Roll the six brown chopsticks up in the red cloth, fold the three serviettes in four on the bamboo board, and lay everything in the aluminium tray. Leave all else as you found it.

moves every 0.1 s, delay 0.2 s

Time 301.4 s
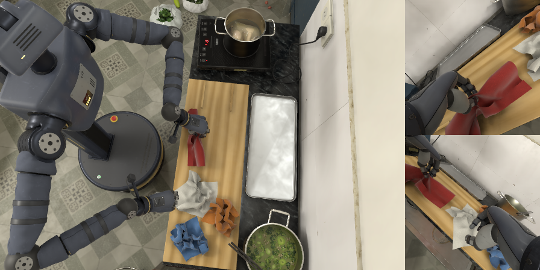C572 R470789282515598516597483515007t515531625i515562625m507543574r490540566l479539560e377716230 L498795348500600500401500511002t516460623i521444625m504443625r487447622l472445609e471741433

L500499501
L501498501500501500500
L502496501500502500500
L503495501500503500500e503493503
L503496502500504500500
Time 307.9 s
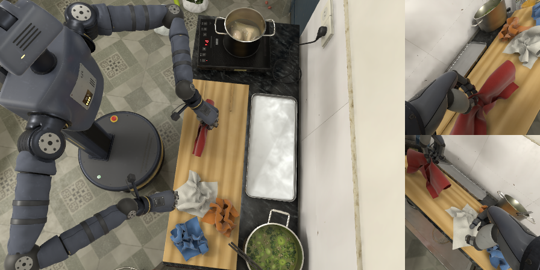C572 R470789282515598516597483515007t515531625i515562625m507543574r490540566l479539560e377716230 L506784356500600500415500553002t516460623i521444625m504443625r487447622l472445609e472728448

L504494508500511500500
L504494508500510500500
L504494507499511500500
L505495508499511500500
L504496508500511500500
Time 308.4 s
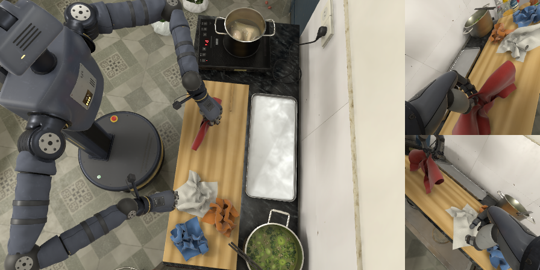C572 R470789282515598516597483515007t515531625i515562625m507543574r490540566l479539560e377716230 L509781360500600500428500569002t516460623i521444625m504443625r487447622l472445609e470725454

L503497507500511500500
L503497506500511500500
L503498507500510500500
L503499507500510500500
L503499506500511500500
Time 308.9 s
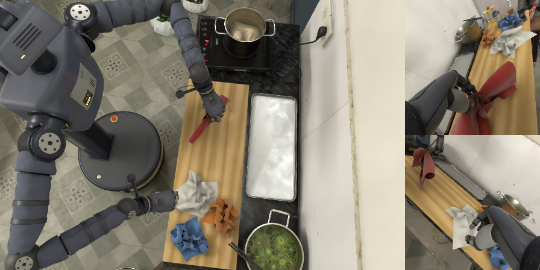C572 R470789282515598516597483515007t515531625i515562625m507543574r490540566l479539560e377716230 L511779364500600500444500583002t516460623i521444625m504443625r487447622l472445609e469722458

L503499506500511500500
L503499506500511500500e500496502
L503500506500511500500
L503499506500511500500
L502500507500511500500
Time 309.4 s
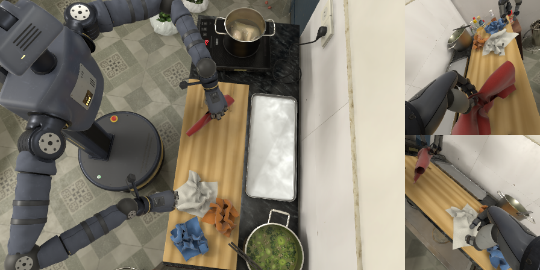C572 R470789282515598516597483515007t515531625i515562625m507543574r490540566l479539560e377716230 L512778367500600499462501592002t516460623i521444625m504443625r487447622l472445609e468721460

L503500507500511500500
L503500507500511500500
L503499506500511500500
L502499506501511500500
L502499506500511500500
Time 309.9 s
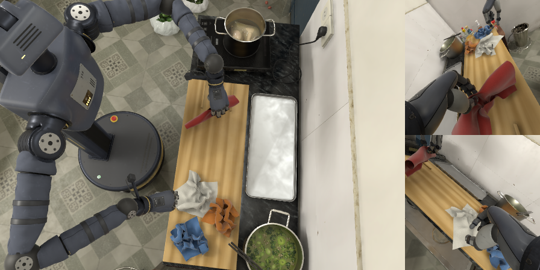C572 R470789282515598516597483515007t515531625i515562625m507543574r490540566l479539560e377716230 L514778371500600499482501598002t516460622i521444625m504443625r487447622l472445609e468722460

L503499506500511500500
L503500506500510500500
L503499506500510500500
L503499507501511500500
L503499506501511500500
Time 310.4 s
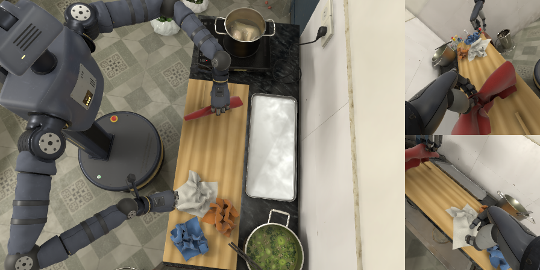C572 R470789282515598516597483515007t515531625i515562625m507543574r490540566l479539560e377716230 L515778373500600499500501600002t516460622i521444625m504443625r487447622l472445609e469724459

L502499505500511500500
L502500506500511500500
L503500507500511500500
L503499506500510500500
L502499505500508500500e504496494
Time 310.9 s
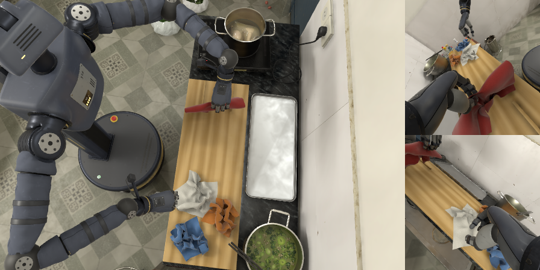C572 R470789282515598516597483515007t515531625i515562625m507543574r490540566l479539560e377716230 L517778377500600500521500598002t516460622i521444625m504443625r487447622l472445609e470725456

L502499504500506500500
hold
hold
hold
hold
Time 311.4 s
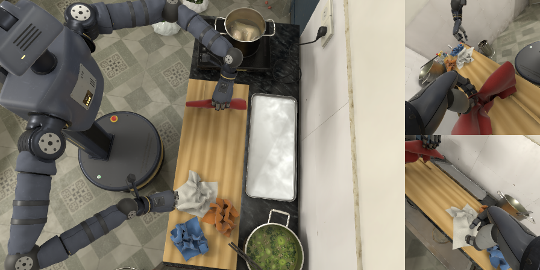C572 R470789282515598516597483515007t515531625i515562625m507543574r490540566l479539560e377716230 L518778379500600499534501594002t516460622i521444625m504443625r487447622l472445609e471724453

hold
hold
hold
L500500500500501500500
hold
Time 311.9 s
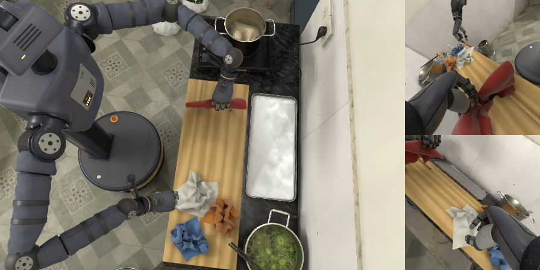C572 R470789282515598516597483515007t515531625i515562625m507543574r490540566l479539560e377716230 L518778379500600499534501594002t516460622i521444625m504443625r487447622l472445609e471724453

hold
hold
hold
hold
hold
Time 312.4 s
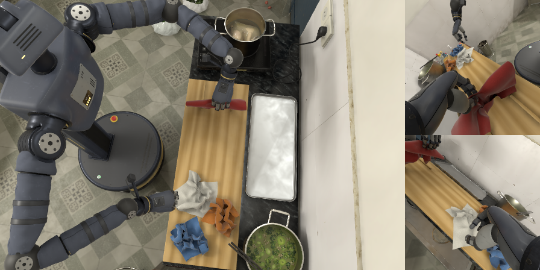C572 R470789282515598516597483515007t515531625i515562625m507543574r490540566l479539560e377716230 L518778379500600499534501594002t516460622i521444625m504443625r487447622l472445609e471724453

hold
hold
hold
hold
hold
